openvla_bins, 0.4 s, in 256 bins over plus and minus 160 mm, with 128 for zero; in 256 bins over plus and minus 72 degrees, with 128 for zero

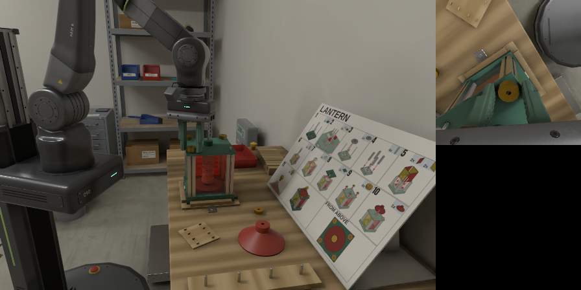R -68 3 714, -3 95 32, -95 -13 29, 32. Base. Camera 406, 3 -95 -32

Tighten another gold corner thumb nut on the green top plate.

128 128 128 131 48 101 75 128 128 128
